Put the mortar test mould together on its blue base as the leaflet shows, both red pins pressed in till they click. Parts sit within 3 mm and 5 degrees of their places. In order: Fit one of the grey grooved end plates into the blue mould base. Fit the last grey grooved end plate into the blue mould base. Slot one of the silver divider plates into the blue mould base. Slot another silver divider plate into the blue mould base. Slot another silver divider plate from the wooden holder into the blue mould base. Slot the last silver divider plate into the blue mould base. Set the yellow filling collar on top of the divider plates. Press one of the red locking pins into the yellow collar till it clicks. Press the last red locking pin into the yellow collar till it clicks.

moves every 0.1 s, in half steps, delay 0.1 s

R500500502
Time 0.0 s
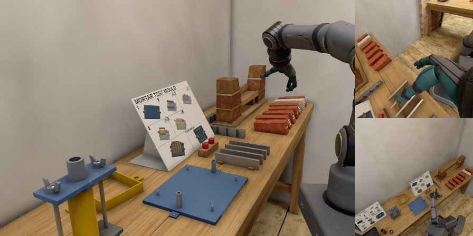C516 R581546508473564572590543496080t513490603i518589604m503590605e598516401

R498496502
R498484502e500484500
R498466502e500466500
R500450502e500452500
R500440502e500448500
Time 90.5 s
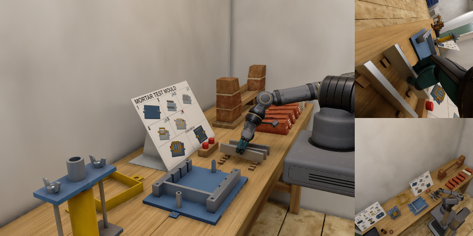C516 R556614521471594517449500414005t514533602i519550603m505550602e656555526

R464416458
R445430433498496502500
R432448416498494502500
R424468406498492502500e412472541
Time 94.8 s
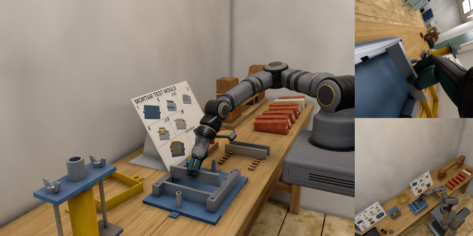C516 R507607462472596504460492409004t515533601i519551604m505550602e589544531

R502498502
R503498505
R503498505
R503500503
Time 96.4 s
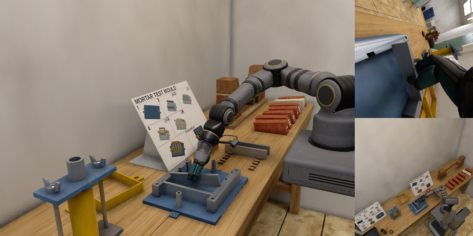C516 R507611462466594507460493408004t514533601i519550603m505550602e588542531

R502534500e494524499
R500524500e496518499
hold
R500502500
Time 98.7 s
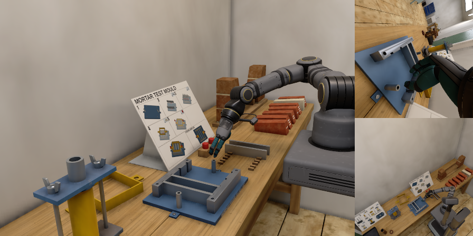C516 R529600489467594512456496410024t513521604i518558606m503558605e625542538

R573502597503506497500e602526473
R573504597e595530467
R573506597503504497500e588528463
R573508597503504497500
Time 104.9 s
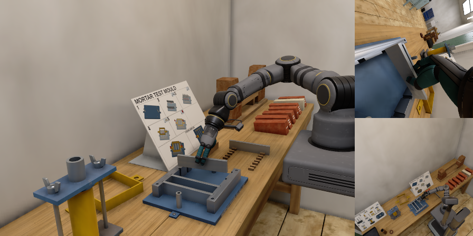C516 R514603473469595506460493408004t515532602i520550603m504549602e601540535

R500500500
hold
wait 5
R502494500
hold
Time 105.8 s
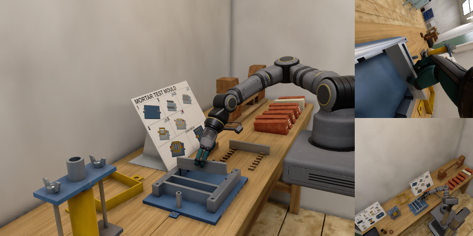C516 R513604472469595506460493409004t515532602i520550603m504549602e600540535

hold
hold
R504502501502506498500
R504506501503512497500
R504506499
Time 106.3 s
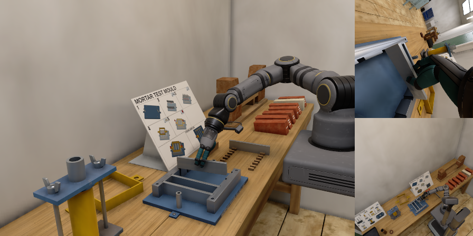C516 R514604472469595506459493409004t515532602i520550603m504549602e600539535

R502504500502506500500
R502502500
R500500500
hold
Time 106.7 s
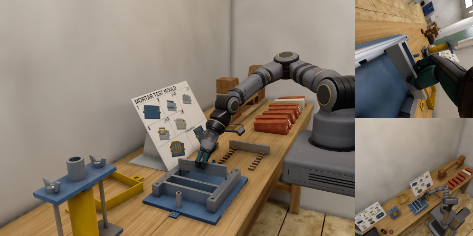C516 R514605472470595509455495411004t515532602i520550603m504549602e599536534

R502498502
R503498505
R501500504
R500500502
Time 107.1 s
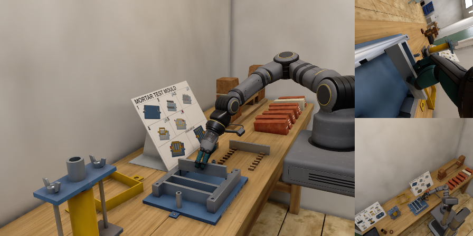C516 R514606473470595509455495411004t515532602i520550603m504549602e599536534

R496500499
R496500499
R498500498
hold
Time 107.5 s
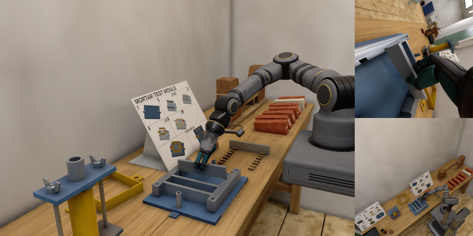C516 R513607473470595509455495411004t515532602i520550603m504549602e598536534

R502498500
R502498502
R503500505
hold
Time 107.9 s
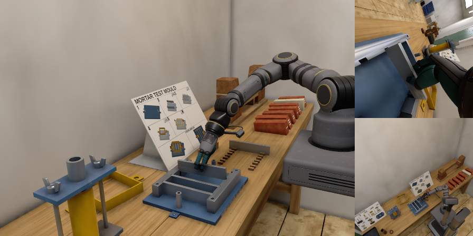C516 R513607473470595509455495411004t515532602i520550603m504549602e598536534

hold
R502498500
R502500498
hold
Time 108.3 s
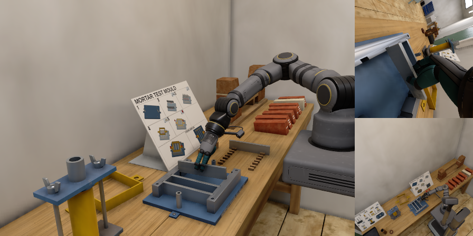C516 R514607473470595509455495411004t515532602i520550603m504549602e598537534

hold
hold
R502502500503500503500
R502506498507500508500
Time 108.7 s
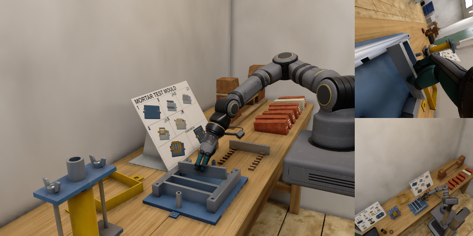C516 R514608473470595510455495411004t515532602i520550603m504549602e598537534

R502512498508500510500
R502516498
R502522500
R502524500
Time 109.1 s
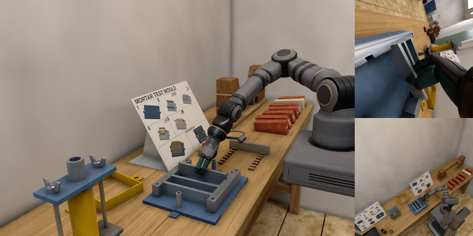C516 R514611472466593513455496411004t515532602i520550603m504549602e597534533

R502524500
R502522500
R502514500
hold
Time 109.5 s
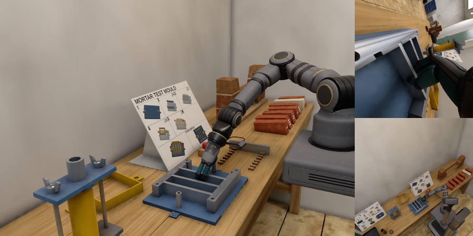C516 R514616472466593513455496411004t515532602i520550603m504549602e595536533

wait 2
R500502500t500509496i499495498m500496498
Rt501500500i500499500m500499500
Rt500499500i500501500m500501500
R500498502t500499500i500502500m500502500
R500482502t500499500i500503500m500503500
R502460502t500498500i501503500m500503500
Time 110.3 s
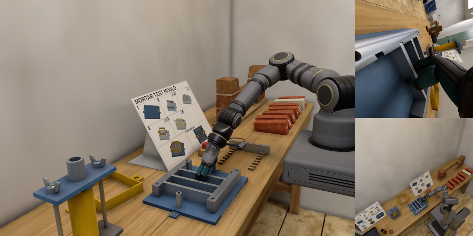C516 R514616472466593513455496411008t515530602i520551603m504551602e595536533

R505442505t500497500
R511436515t500496500i500501500e540474506
R530444541t499494501i499502501m500502501e568490517
R551456568500502500500t498494501i498503501m499503502e601508526
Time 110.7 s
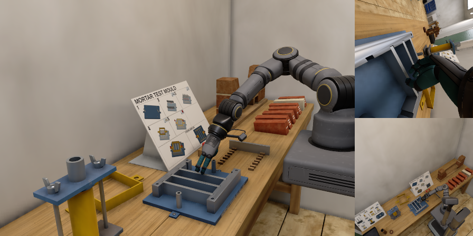C516 R515608473466593513455496411013t515527602i520554603m504553602e598531532

R566470586500502498500t498495502i498503502m499504503e619520525
R572480593500502498500m499503502e625532516
R574488595500502498500t499498501i499501501e625538506
R573494597500504498500m500501500e622542495
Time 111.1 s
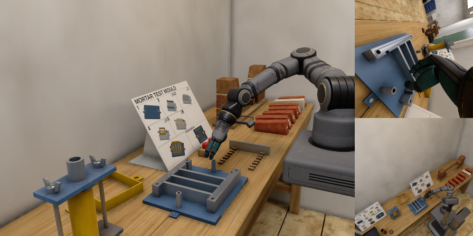C516 R525601487466593514454497411023t513521604i518557605m503557605e618534536

R573496597i500501500e614544485
R573498599501502496500e607540478
R575500600501502496500e594536471
R575502600e583530466
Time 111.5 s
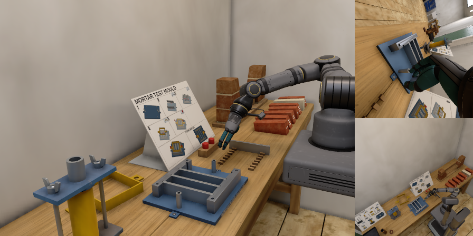C516 R539600504467593515453497412025t513520604i518558606m503558605e640541534

R573504597501504496500e575530465
R573506597
R573510597503504497500
R573514597
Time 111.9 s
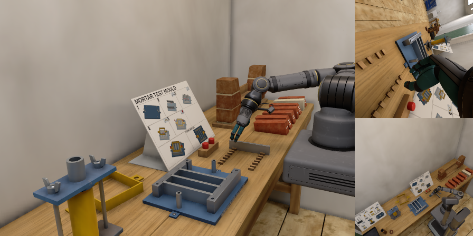C516 R552600522468594516451498413025t513520604i518558606m503558605e654547528

R570522593
R562530583501504496500
R544536561
R525536536e505524495
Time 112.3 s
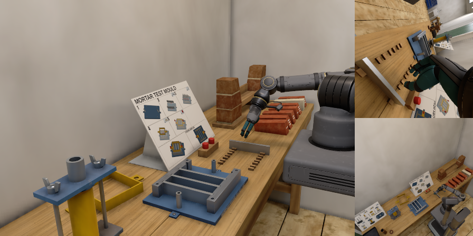C516 R565604538469594517450499413025t513520604i518558606m503558605e661550523

R511526517e502516498
hold
hold
hold
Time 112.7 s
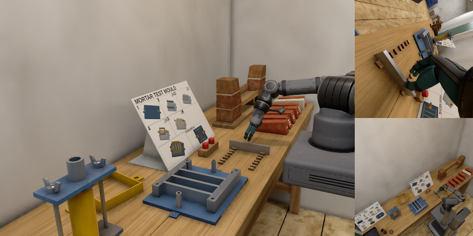C516 R569609543471594517449500414025t513520604i518558606m503558605e662553522

hold
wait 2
R498502500
hold
hold
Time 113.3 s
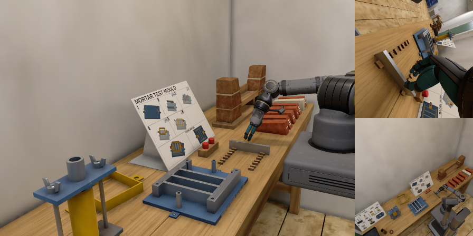C516 R569609543471594518449500414025t513520604i518558606m503558605e661553523

R498500500
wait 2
R498514500
R498528500
R498538502
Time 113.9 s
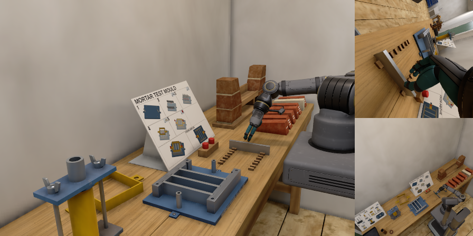C516 R568610543471594518449500414025t513520604i518558606m503558605e661553523

R500540502
R500536500
R500530500
R498518500
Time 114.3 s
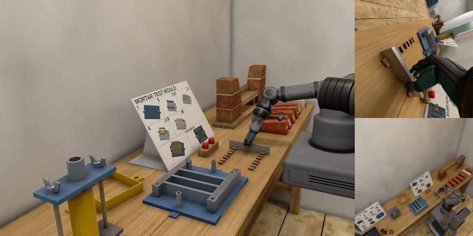C516 R568617543471594517449500414025t513520604i518558606m503558605e661556523

hold
hold
hold
R500500500t501507500i500494500m500494500
Rt501512499i500490498m500491497
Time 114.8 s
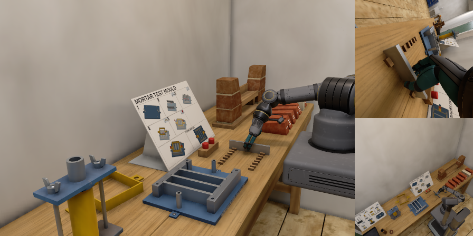C516 R568619543471594518449500414025t513520604i518558606m503558605e660556523

Rt503519494m500491497
Rt503519493i500490497m501491496
Rt503518492i500491496m501491495
Rt502518491
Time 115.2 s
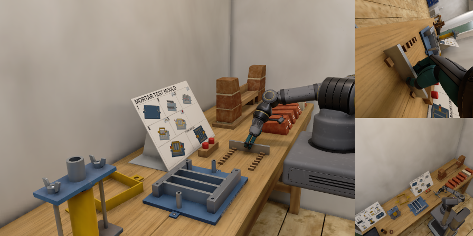C516 R568619543471594518449500414006t514532603i518550604m504551603e660556523

Ri500491496
hold
Ri499491496
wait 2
R500482500
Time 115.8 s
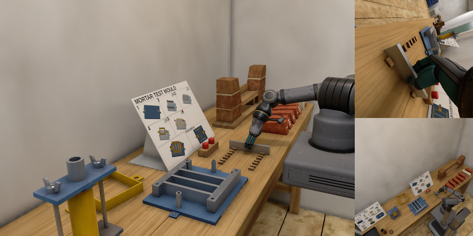C516 R568619543471594518449500414004t515532602i520549604m505550602e660557523

R498462500
R498446500e505482497
R493436492
R479436473
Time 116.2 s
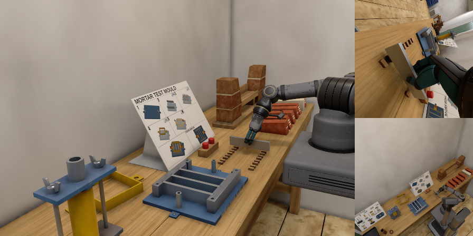C516 R568613543471594518449500414004t516532602i520550604m505550602e661554523

R459440450498498502500
R440454426498496502500
R430468414498496502500e464484525
R425480408498496502500
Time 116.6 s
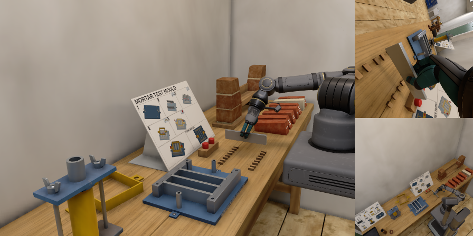C516 R561603533470594517450500413004t516532602i520550604m505549602e659549524

R426486407
R426490407498498502500
R424492404498498502500
R424494406498496502500e417478534
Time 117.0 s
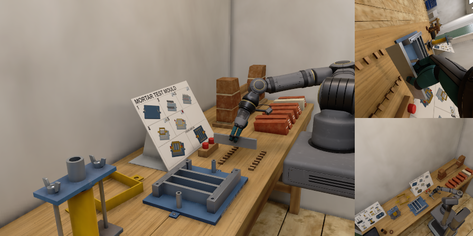C516 R547601516470594515451498413004t516532602i520550604m505549602e650545530

R424496406497496503500
R424498406
R426498407497498503500
R427500409498498502500
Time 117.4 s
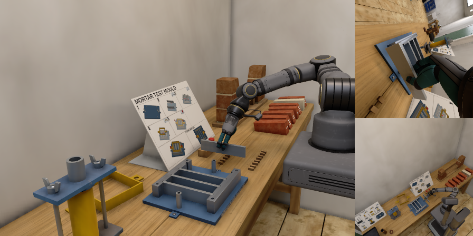C516 R533601499469594513453497412004t516532602i520550604m505549602e634540536

R434502418498496502500
R446506435
R462508455498498502500e442496496
R480504477
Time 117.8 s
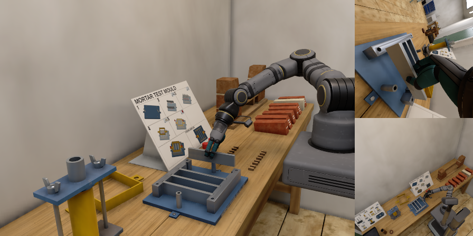C516 R522603485468594512455496411004t516532602i520550604m505549602e615534536

hold
hold
R500498500
hold
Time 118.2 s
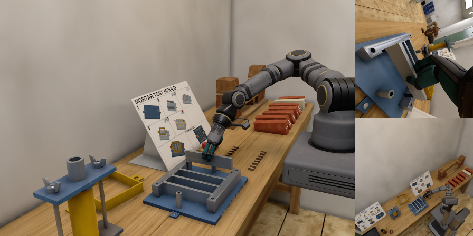C516 R520603483468594511455495411004t516532602i520550604m505549602e611535536

hold
R502500500500498498500
R502504500501496496500
R500506500
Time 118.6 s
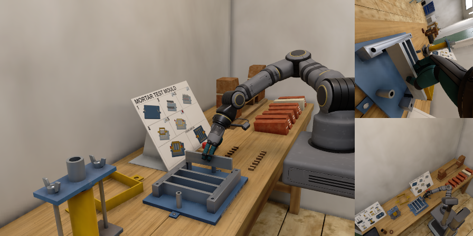C516 R520604483468594511456496410004t516532602i520550604m505549602e611535536

R500506500
hold
R500500498
R502500500
